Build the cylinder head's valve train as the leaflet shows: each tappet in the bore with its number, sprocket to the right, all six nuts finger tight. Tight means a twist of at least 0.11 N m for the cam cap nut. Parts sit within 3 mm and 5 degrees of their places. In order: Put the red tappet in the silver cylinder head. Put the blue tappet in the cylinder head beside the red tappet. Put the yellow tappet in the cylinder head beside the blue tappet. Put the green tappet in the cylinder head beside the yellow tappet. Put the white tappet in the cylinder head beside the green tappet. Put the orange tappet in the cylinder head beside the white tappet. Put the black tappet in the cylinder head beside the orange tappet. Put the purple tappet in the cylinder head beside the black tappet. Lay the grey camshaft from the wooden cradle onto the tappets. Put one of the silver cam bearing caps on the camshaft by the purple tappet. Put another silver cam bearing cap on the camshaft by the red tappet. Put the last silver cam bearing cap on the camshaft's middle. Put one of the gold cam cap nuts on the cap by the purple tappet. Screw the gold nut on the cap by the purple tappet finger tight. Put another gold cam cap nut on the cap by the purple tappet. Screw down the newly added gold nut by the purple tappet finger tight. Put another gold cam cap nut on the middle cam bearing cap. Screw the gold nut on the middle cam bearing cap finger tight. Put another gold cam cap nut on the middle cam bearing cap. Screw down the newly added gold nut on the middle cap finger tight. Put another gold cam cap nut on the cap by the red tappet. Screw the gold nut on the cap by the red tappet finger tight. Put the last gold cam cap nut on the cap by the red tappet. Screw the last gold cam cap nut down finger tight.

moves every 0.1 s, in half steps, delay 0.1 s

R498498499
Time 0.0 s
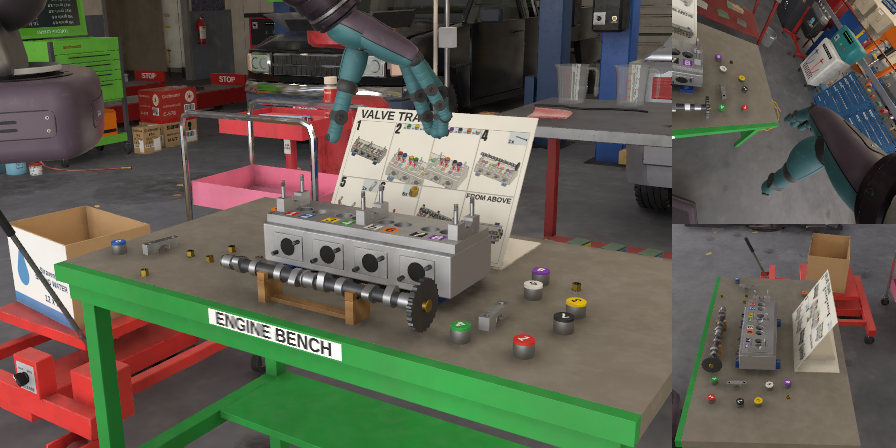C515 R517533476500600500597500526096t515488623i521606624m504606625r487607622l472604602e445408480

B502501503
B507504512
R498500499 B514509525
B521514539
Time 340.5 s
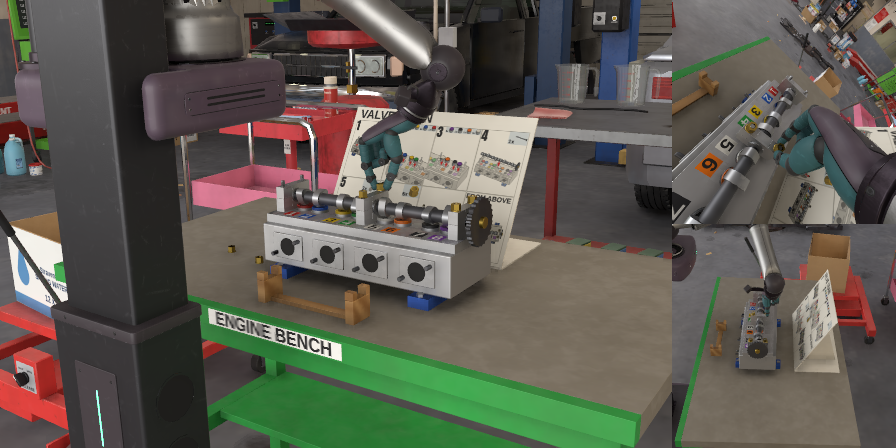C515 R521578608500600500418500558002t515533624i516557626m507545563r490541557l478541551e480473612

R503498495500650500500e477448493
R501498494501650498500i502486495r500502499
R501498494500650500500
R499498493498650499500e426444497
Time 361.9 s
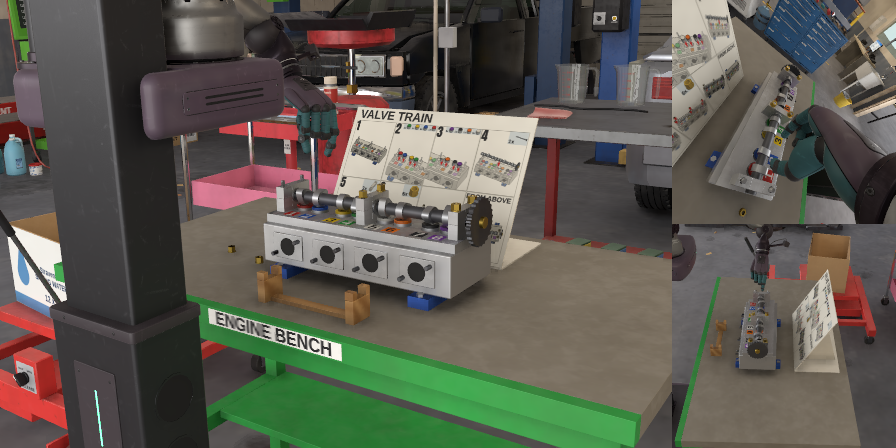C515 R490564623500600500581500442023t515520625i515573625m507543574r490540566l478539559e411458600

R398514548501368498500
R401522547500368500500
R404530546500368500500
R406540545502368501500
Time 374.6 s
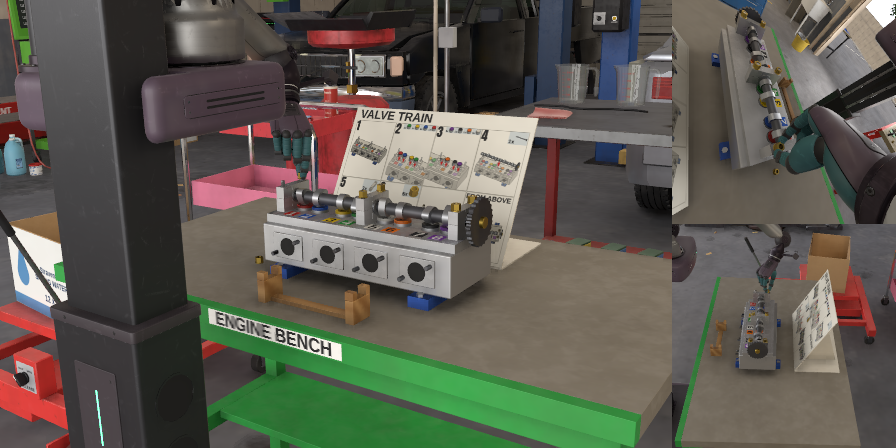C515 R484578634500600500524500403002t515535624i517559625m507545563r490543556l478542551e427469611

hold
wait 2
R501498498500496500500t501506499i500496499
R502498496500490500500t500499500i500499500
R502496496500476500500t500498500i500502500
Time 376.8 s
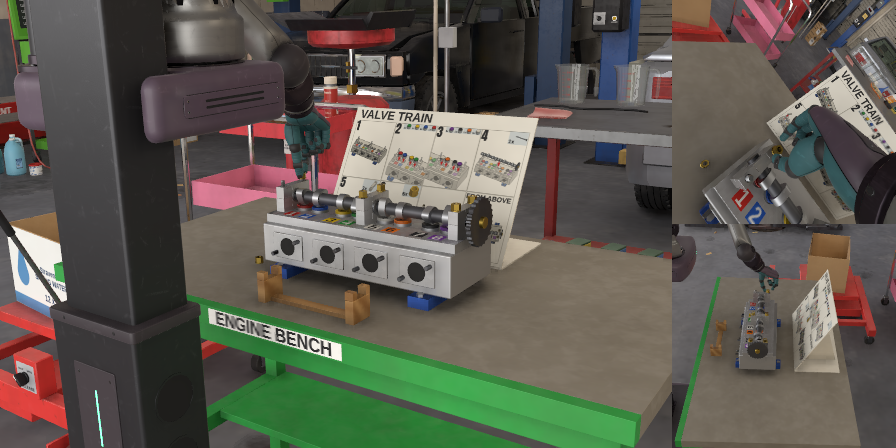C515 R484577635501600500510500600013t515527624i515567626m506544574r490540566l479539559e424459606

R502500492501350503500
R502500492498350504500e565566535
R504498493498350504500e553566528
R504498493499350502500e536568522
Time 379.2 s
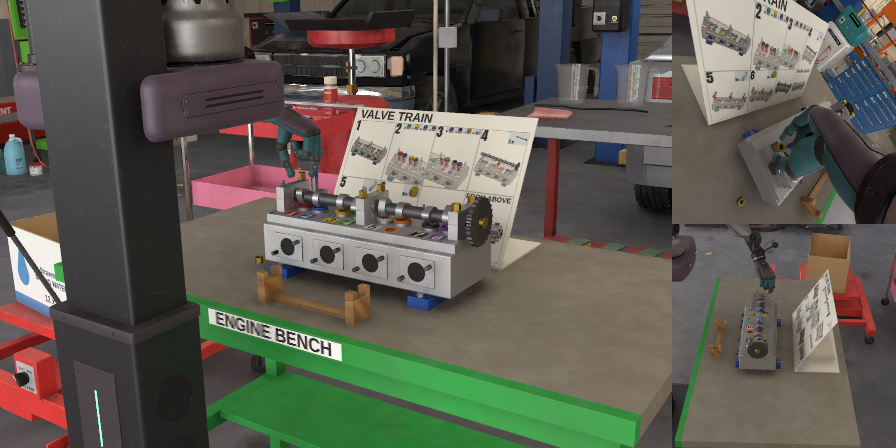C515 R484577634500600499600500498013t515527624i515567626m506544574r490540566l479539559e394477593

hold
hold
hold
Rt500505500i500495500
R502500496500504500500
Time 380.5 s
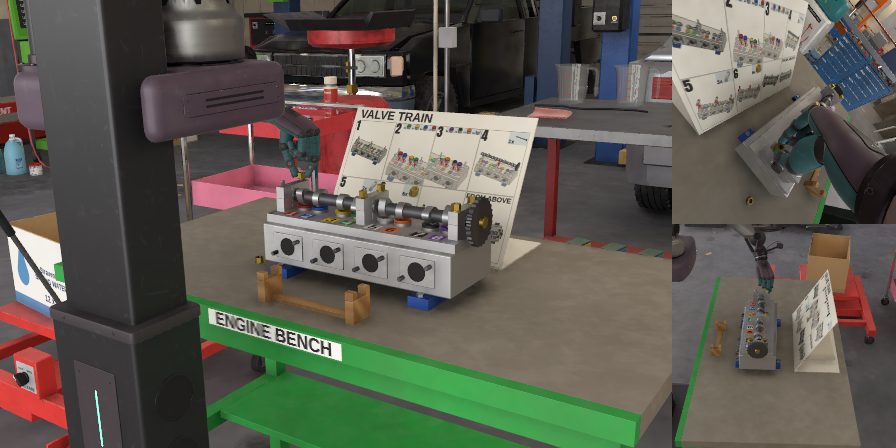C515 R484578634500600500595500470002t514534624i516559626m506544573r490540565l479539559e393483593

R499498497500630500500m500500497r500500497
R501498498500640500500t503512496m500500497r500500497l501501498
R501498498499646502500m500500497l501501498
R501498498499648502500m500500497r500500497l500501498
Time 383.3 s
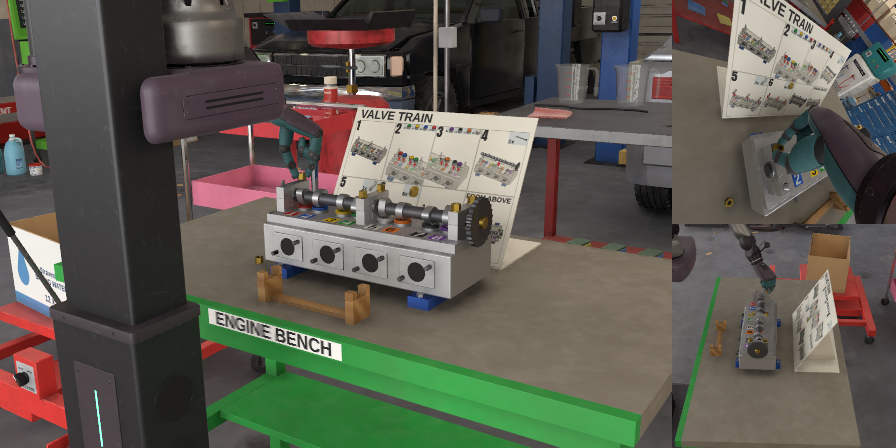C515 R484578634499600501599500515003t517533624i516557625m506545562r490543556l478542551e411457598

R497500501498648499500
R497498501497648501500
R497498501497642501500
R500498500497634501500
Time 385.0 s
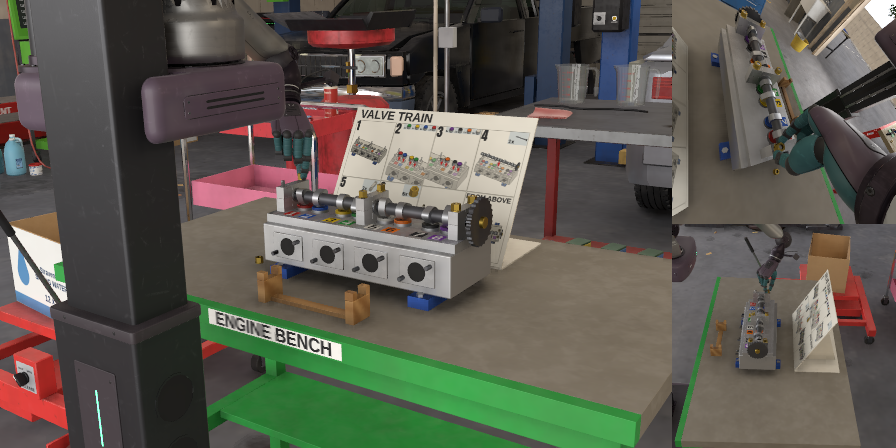C515 R484578634500600499528499404006t515533624i516561626m506545562r490543556l478542551e426470611

R500494496501370498500i499504500m500499505r500498506l500499504
R500496496501358498500i500501500m500499508r500499503l501498504
R501496498501354498500r500497504l501499504
R501496498501352498500m500500505r500498503l501499504
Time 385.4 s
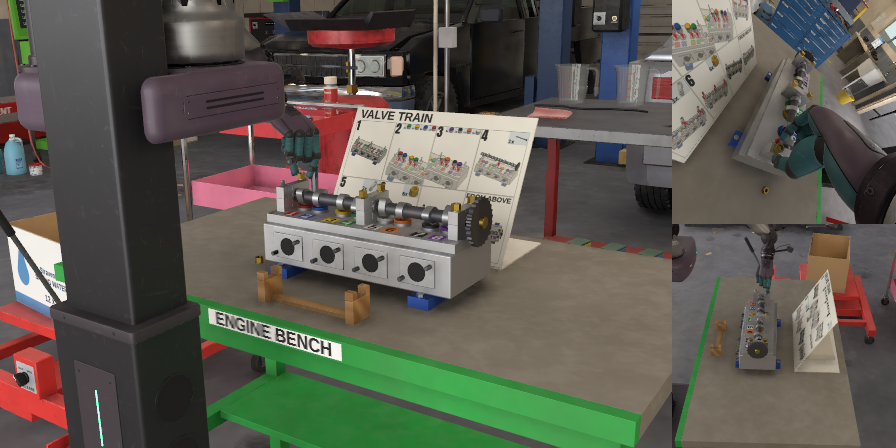C515 R484577634500600500581501442013t515528624i515568625m506543568r490541561l478540555e414464604

R499498497501350498500r500499503
R497498496501350498500m500500502r500500502
R497498496501350498500m500500502l500500501
R498498495500352500500r500500501e550490525
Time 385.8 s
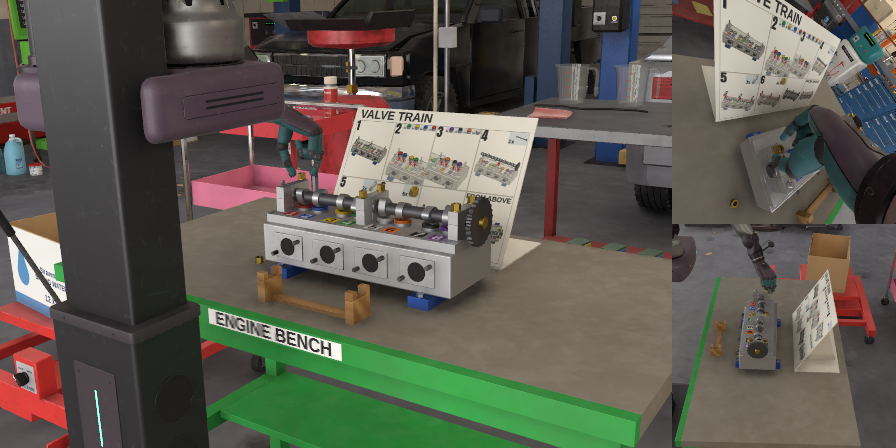C515 R484577635500600500597500522013t515527624i515567625m506543573r490540565l479539559e411456598

R498498495500352500500
R496500494501352503500e575524551
R496500494501352503500
R498500495501350503500e593546555
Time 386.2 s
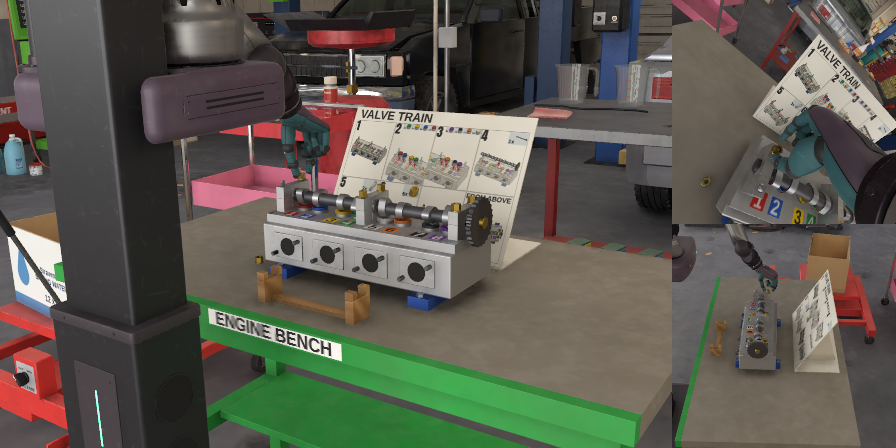C515 R484577635501600499548500588013t515527624i515567625m506543574r490540565l479539559e420456603

R499498493501350503500
R501498494501350503500e583558543
R502498492500352504500
R504500493498352504500
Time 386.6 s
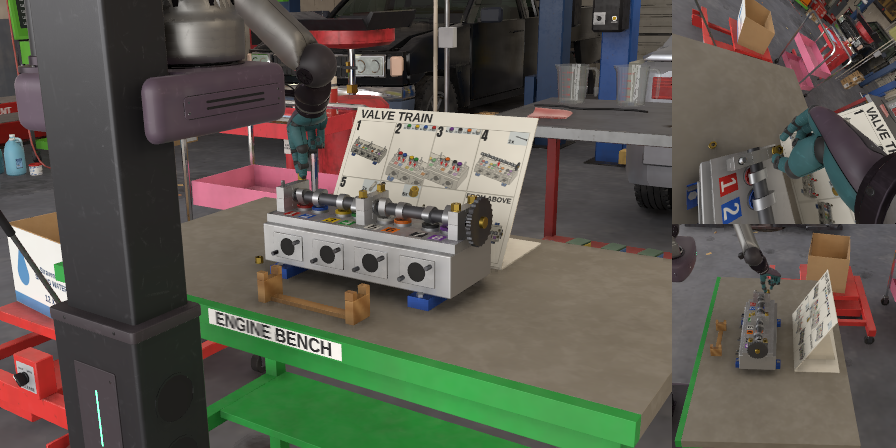C515 R483577635501600500466500594013t515527624i515567625m506543574r490540565l479539559e434463611

R504500493499352502500e541564525
R505498494499352502500e524562519
R504498493499352502500e506566514
R503498495497352501500
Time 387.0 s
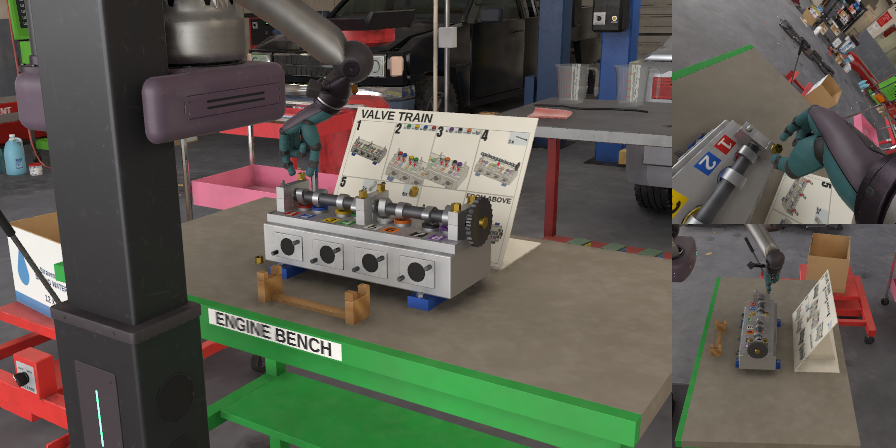C515 R483577635501600501407500537013t515527624i515567625m506543574r490540565l479539559e441473615

R502500496497352501500
R504500497498352499500
R502500496500352500500
R502498496500352500500
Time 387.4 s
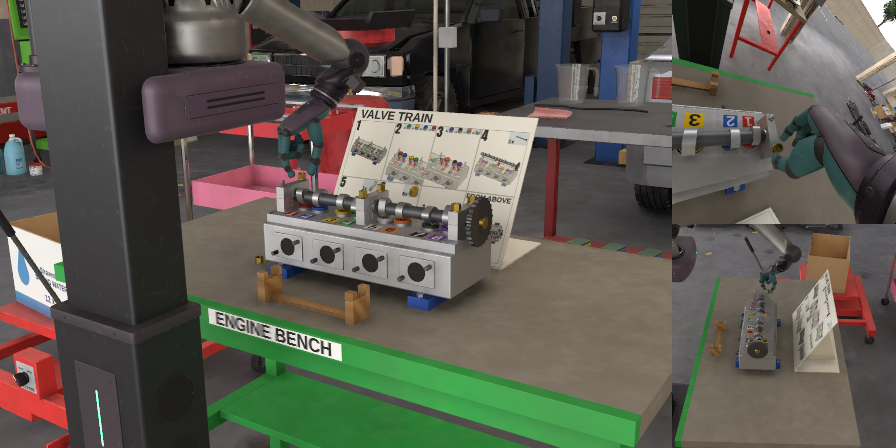C515 R484577634500600500411500455013t515527624i515567625m506543574r490540565l479539559e439482616

R501500498500352500500
R501502498498352499500e398528467
R500504500498352499500
R501502498499352497500
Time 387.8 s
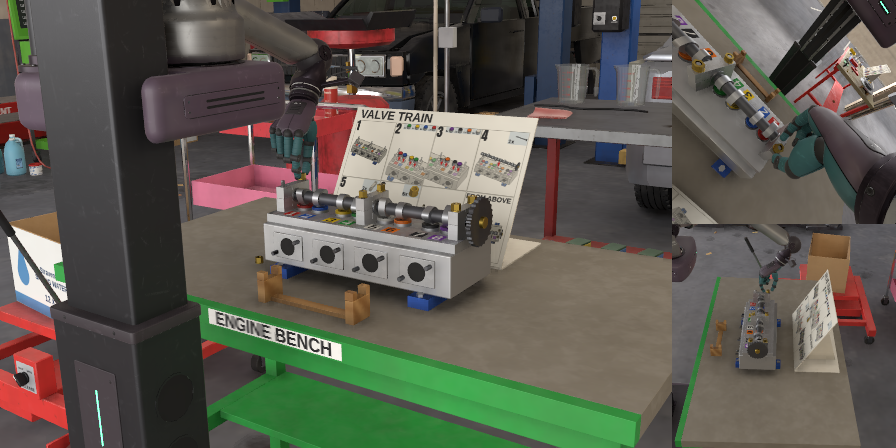C515 R484577634500600501475501403013t515527624i515567625m506543574r490540565l479539559e426486613

R501502498501352498500
R501498498501352498500e381494425
R501498498501354498500
R501498498501360498500
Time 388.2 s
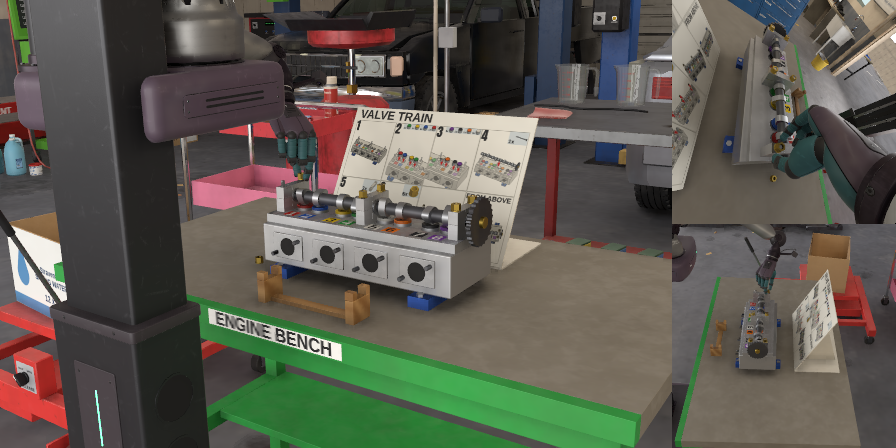C515 R484578634499600500555501417013t515527624i515567625m506543574r490540565l479539559e406487604

R502496496502380496500
R500496496502404496500
R500496496502438496500
hold
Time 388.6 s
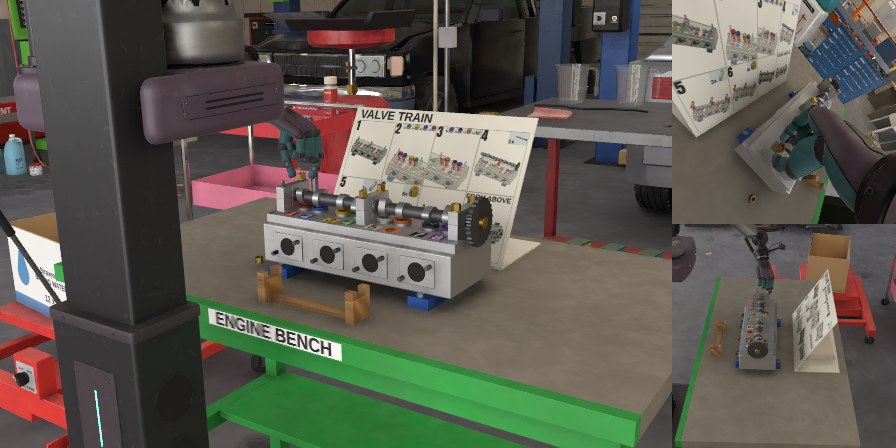C515 R484578634499600499597501474013t515527624i515567625m506543574r490540565l479539559e395481594

hold
hold
hold
R502500496500502500500t500504500i500496500
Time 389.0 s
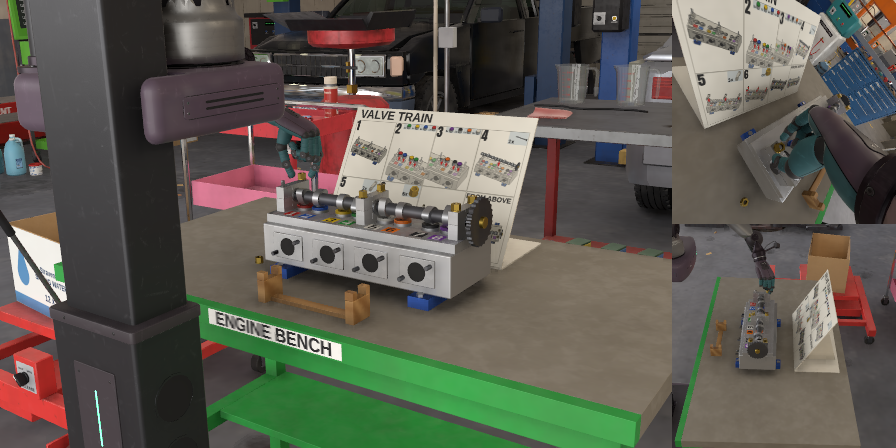C515 R484578634500600500599500488013t515527624i515567625m506543574r490540565l479539559e394478593

R502500496500506500500
R501498498500508500500i500496500
R501498498500512500500t500503500i500496500
R501498498502520501500t499503500i500496500
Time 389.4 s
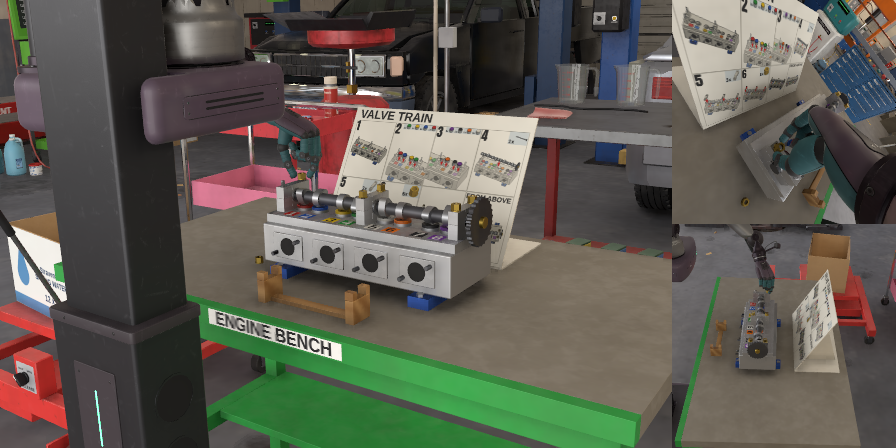C515 R484578634500600500599500485007t515531624i516563625m506543574r490540565l479539559e394479593

R502500496500530500500i500496500
R501500498500544500500t500503500i501495500
R501500498500560500500t500504500i500500499
R501500498500586500500t501504499i501495498
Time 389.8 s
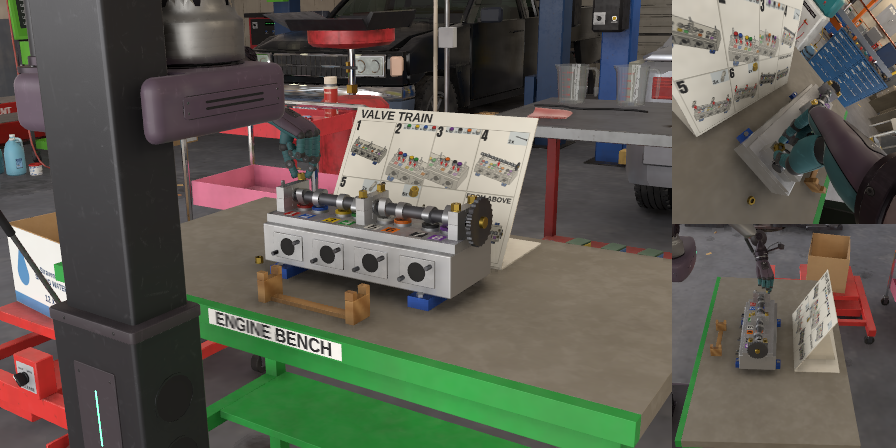C515 R484578634500600500594500467003t515533624i516560626m506543574r490540565l479539559e395482594

R501500498500610500500t501509497i501490496m500500497r500501498l500501498
R502498496500630500500t502512495i502485495r500500497l501500497
R501498498500640500500m500500497
R501498498499646502500m500500497r500500497l501501497
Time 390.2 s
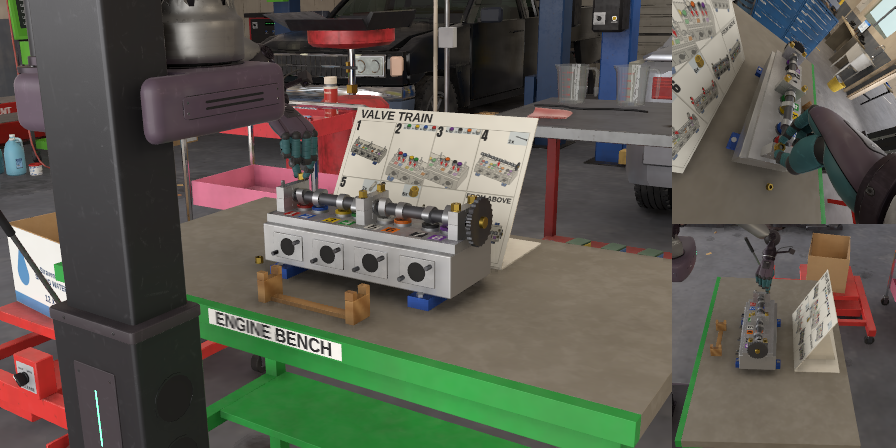C515 R484578634501600500557500418001t514535624i516559625m506544572r490540563l479539557e403488601

R499498497501648503500t503512496m500500497r500500497l501500497
R499498497501650503500m500500497
R501498498501650503500m500500497r500500497l500500498e614486541
R501498498501650503500
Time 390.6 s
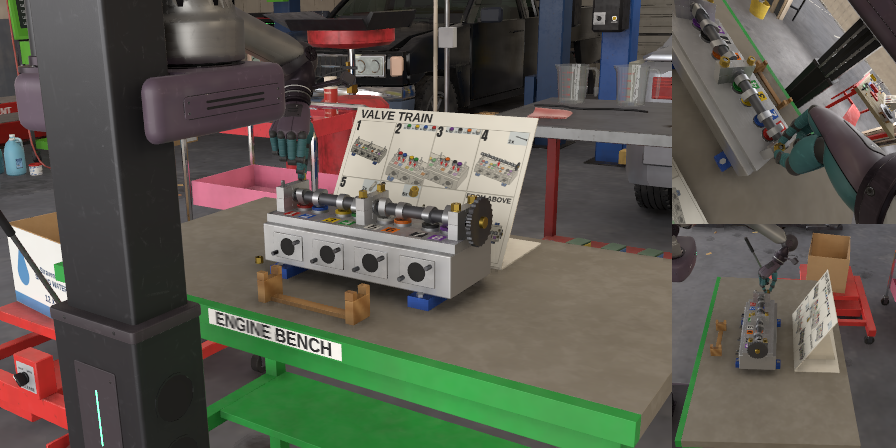C515 R484578634501600500477500403001t515535623i516558625m507544569r491540560l480539554e422488612

R501498498501648503500i502488496m500500497r500501497l500501498
R501498498501650503500
R501498498502650501500m500500497
R501498498502650501500r499501499l500501499e533454501
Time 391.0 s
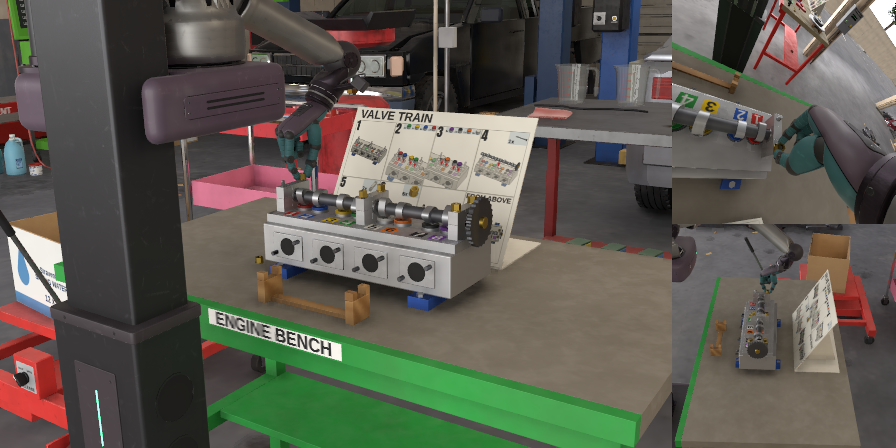C515 R484578634500600499412500453001t515535623i516558625m507544566r491541557l479540552e437484616

R501498498502650501500
R501498498502650501500m500501498r499501499
R501498498502648501500e493444488
R501498498500648500500
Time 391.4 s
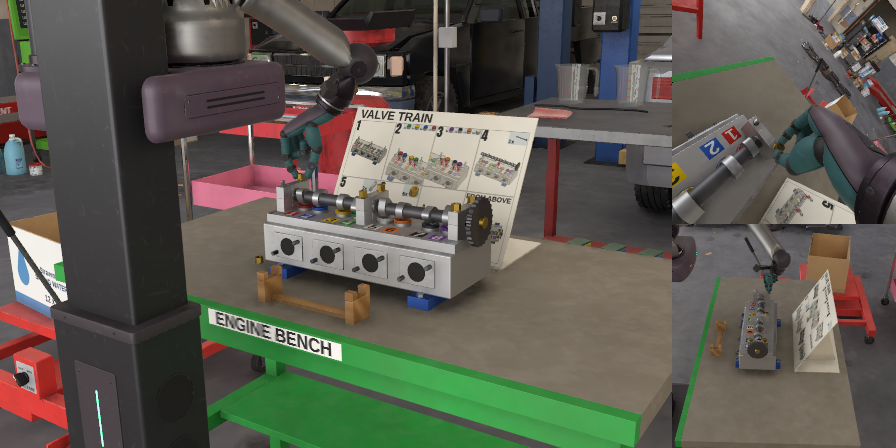C515 R484578634500600500407500536002t515534624i516558625m507544563r490541556l479541551e442476616

R501498498500648500500r500502499l500501499e458442477
R501498498500648500500
R500498496501648498500e425444463
R500498496501648498500
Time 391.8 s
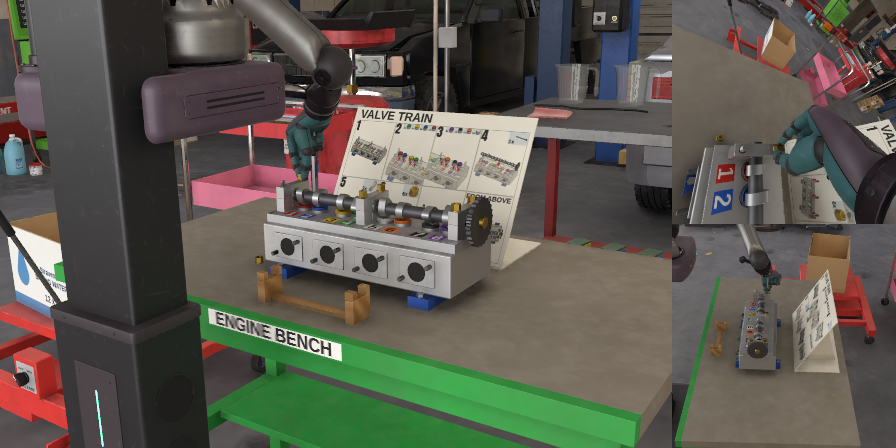C515 R484578635499600500465500594003t516533624i516557625m507545562r490543556l478542551e437466613

R500498496501648498500e402454449
R500498496501648498500
R500498496501648498500
R499498497499650497500
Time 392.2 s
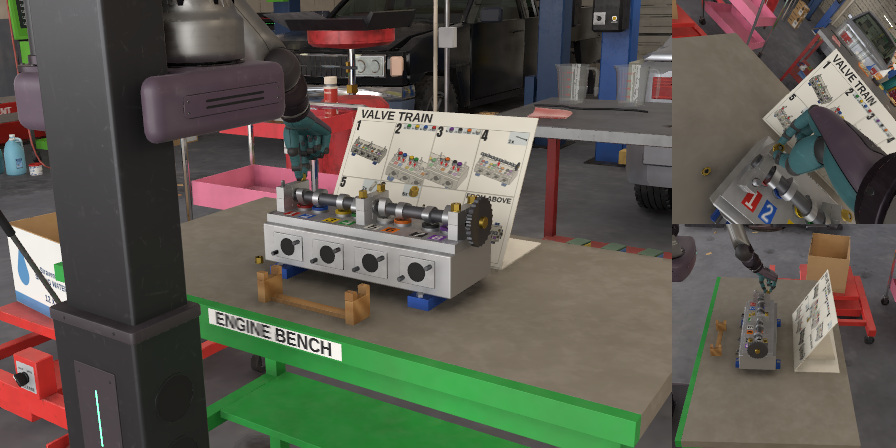C515 R484578634499600500547500588003t515533624i516557625m507545562r490543556l478542551e423458605

R499498497498650499500
R497498496498648499500e439524474
R496498498500648500500
R496498498498648499500
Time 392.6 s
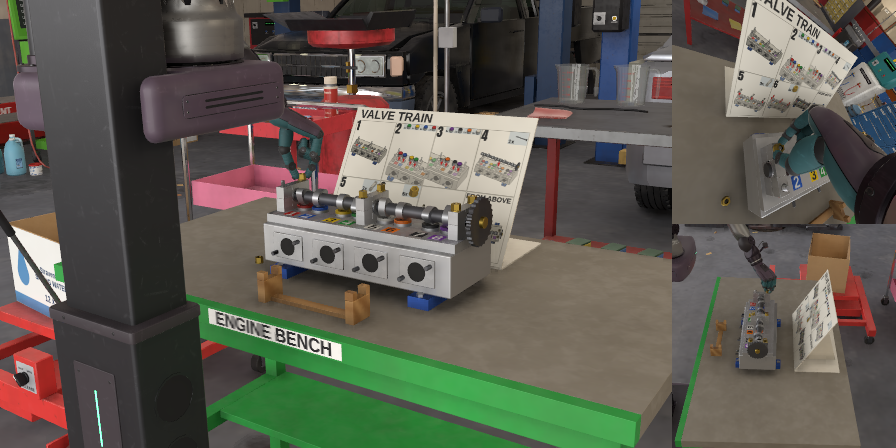C515 R484578634499600500598500522003t516533624i516557625m507545562r490543556l478542551e411457599

R498498499498648499500
R498498499498648499500
R498498499498646499500
R498498499499642502500
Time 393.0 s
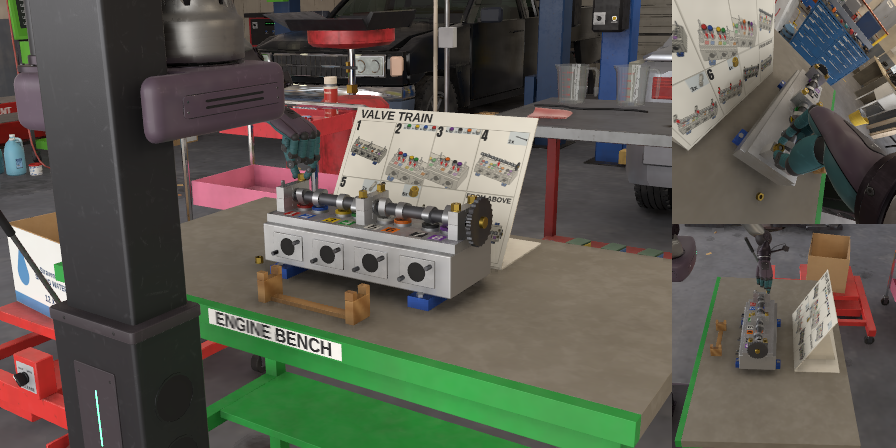C515 R484578634501600501581500441003t515533624i516557625m507545562r490543556l478542551e412465602

R500498500499632502500
R500498500499612502500
R500498500499586502500
R500498500499554502500
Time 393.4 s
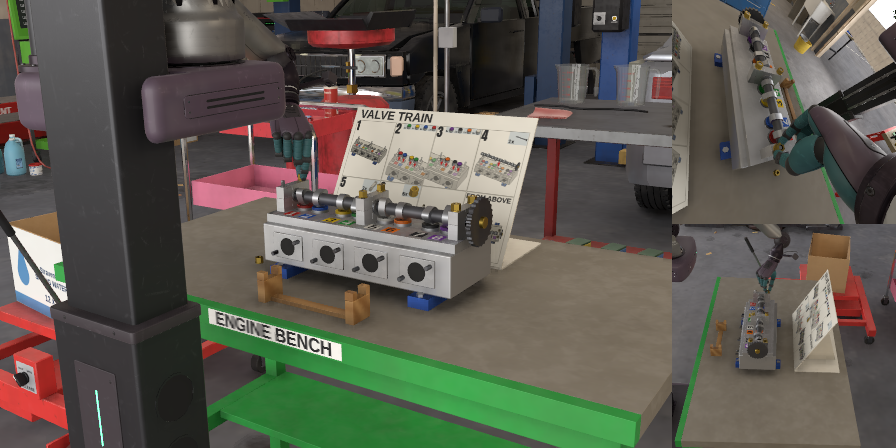C515 R484578634501600500521500402002t515534624i516558625m507545562r490543556l478542551e425471611

hold
hold
hold
hold
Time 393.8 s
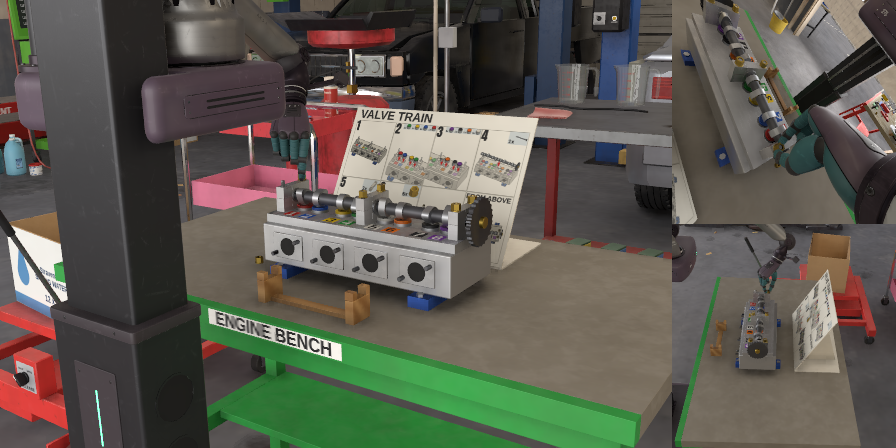C515 R484578634500600499504499400002t515534624i516558625m507545562r490543556l478542551e431472613

R501498498500496500500t501507498i501494498
R501498498500490500500t500499500i500499500
R501496498500474500500t500498500i500502500
R501496498502454501500t500496500i500504500
R501494498502422501500t500496500
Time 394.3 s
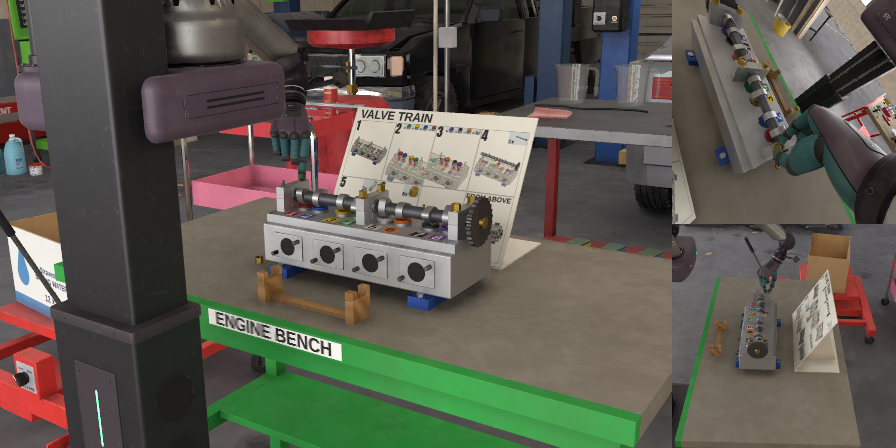C515 R484578634500600499509499400004t515533624i516560625m507545562r490543556l478542551e430472613

R501494498502392501500t500497500
R500494496501368498500i499502500m500500502r500499501l500499501
R500496496501356498500t500499500i499502500r500499502
R500496496501350498500t500498501i499502500m500499507r500498506l501498505
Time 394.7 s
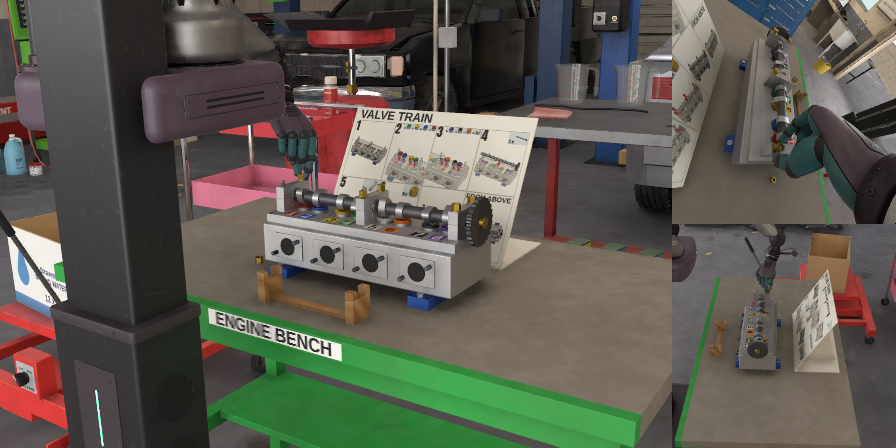C515 R484578635499600500558501418009t515530624i516563625m507545563r490543556l478542551e419468607

R502496496501348498500m500499504r500498505l501499503
R501498498501348498500i500501500m499499507r500497504l501498506
R499498497501348498500m499500505r500499505
R497498496501348498500m500500505l500499504
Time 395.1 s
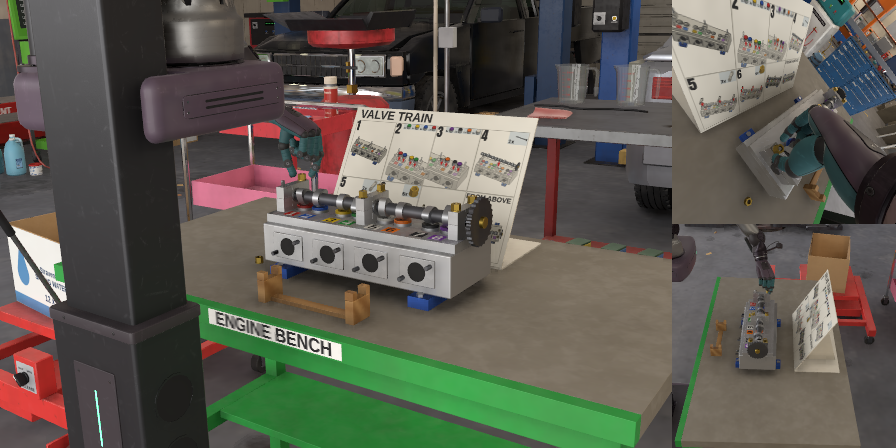C515 R484577634499600500599501490012t515528625i515566625m507543568r490540561l479540555e410459599

R498498495501348498500
R498498495501348498500m500500502e568494534
R498500495502350501500r500500501e582512547
R496500496501350503500
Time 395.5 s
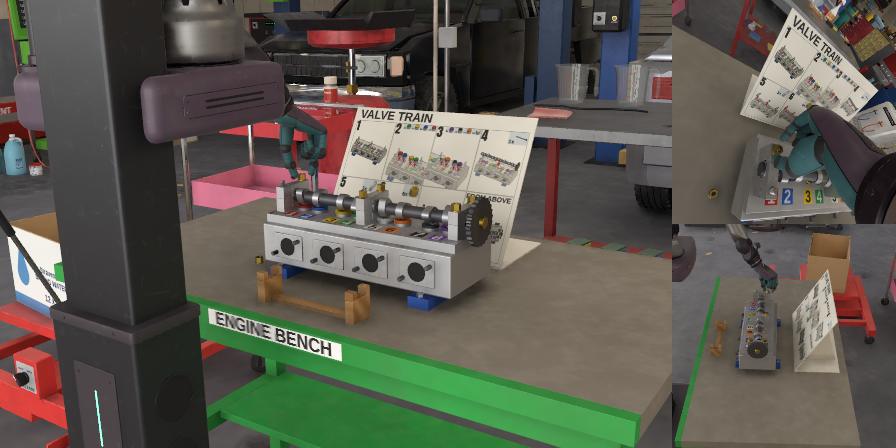C515 R484577635501600499572500569012t515527625i515566625m507543573r490540565l478539559e417454601

R496500494500350504500e598536555
R497498492501348503500
R500498491501348503500e587554545
R502500492501348503500e579562539
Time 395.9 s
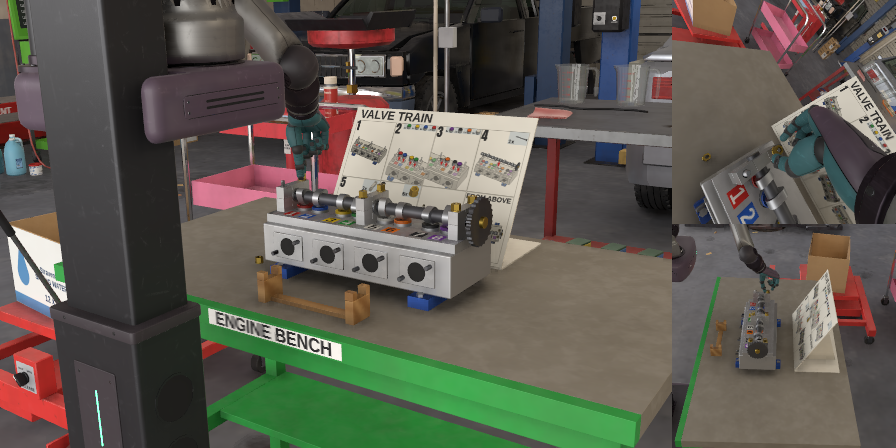C515 R484577635501600500495500600012t515527625i515566625m506543574r490540566l478539559e431459609

R504504493498350504500e562566533
R504504493498350504500e547570528
R504504493497350501500
R504502493499348502500
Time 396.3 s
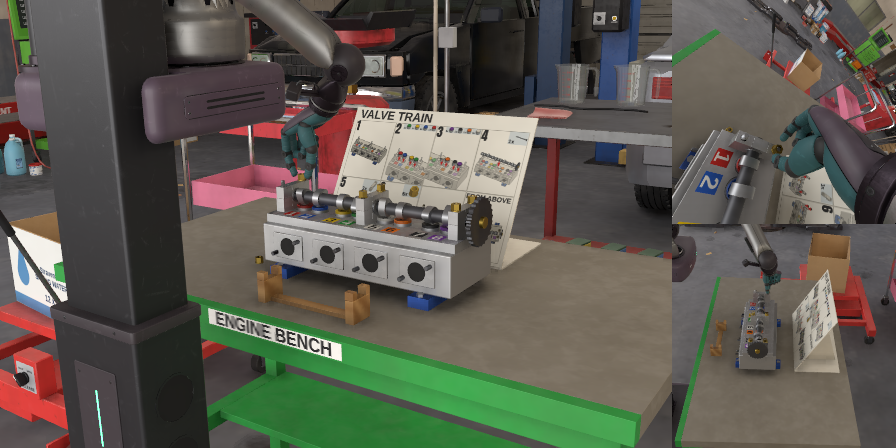C515 R483578635501600501421500562012t515527625i515566625m506543574r490540566l478539559e441469614

R504502493497350501500
R504500496497352501500
R504500497498358499500e470552503
R502498496499376502500
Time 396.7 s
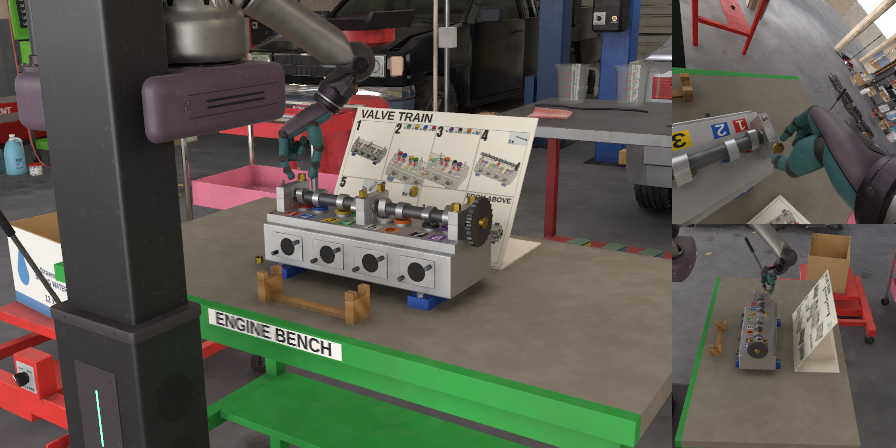C515 R484578634500600500402500481012t515527625i515566625m506543574r490540566l478539559e442478616

R502498496499402502500
R502498496500438500500
hold
hold
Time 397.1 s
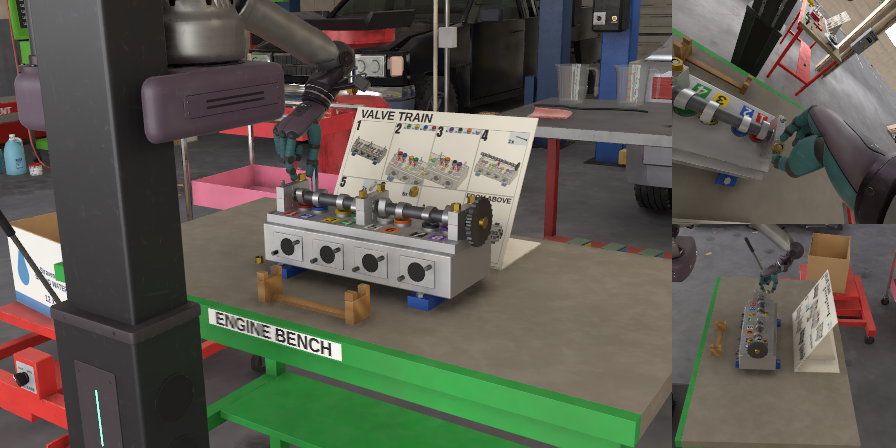C515 R484578634500600500431500428012t515527625i515566625m506543574r490540566l478539559e436483616

hold
hold
R499500497500502500500t500506500i500495500
R499500497500504500500
R499500497500508500500i500495500
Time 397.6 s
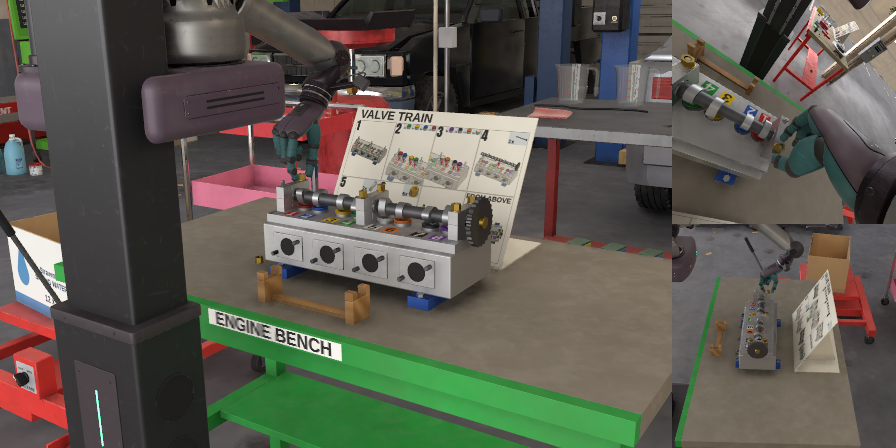C515 R484578634500600500434500425011t515528625i515566625m506543574r490540566l478539559e435484616

R501498498500512500500t500505500i501495500
R501498498500520500500t500505500i501495500
R502498496500530500500t500500499i501495500
R502498496500544500500t500505498i500495498
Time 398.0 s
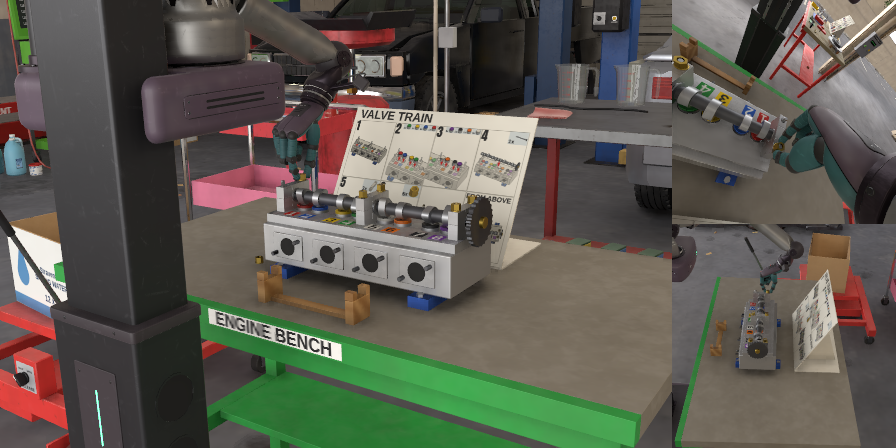C515 R484578634500600500430500429003t515534625i516561626m506543574r490540566l478539559e436483616

R502498496500560500500t501511496i501490496m500500497r500501498l501501498
R501498498500582500500t502516495i502486494r500500497e528482503
R501498498502604501500m500500497l501501497
R499498497502624501500m500500497r500500497
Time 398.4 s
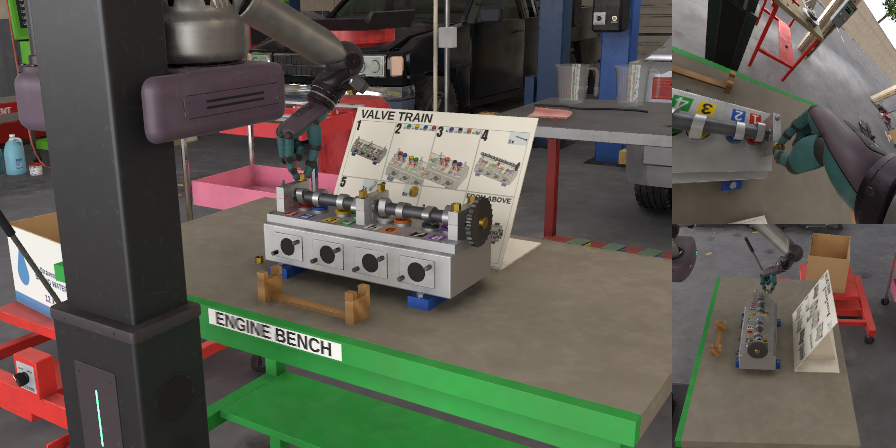C515 R484578634500600499411500454001t514535624i516559625m506543572r490540564l479540558e440481617

R499498497502634501500m500500497r500500497l500500498
R499498497500638500500m500500497l500500498e504450491
R501498498500640500500i502488496m500500497r500500497l500500498
R499496497500640500500e475448483
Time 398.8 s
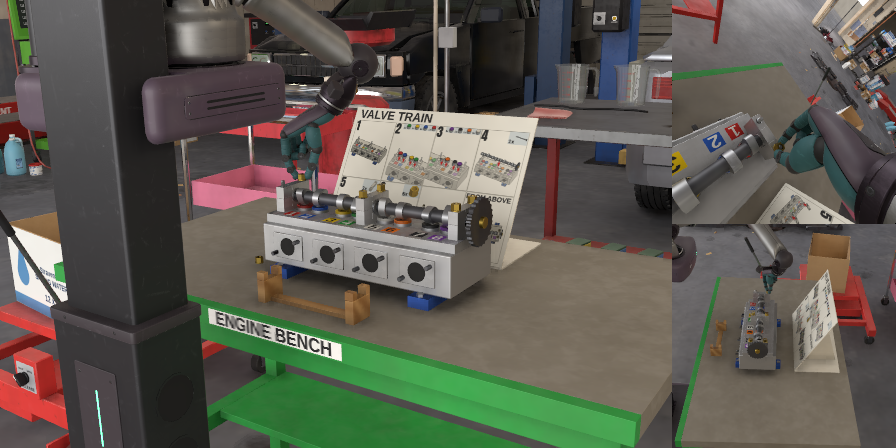C515 R484578634500600500403500525001t515535624i516558625m506544569r490540561l479540555e444474616

R499496497502640501500m500500497r500501497l500501498
R499498497502640501500e450446475
R499498497501640498500m500500497r500501498l500501498
R499498497501640498500e420452463
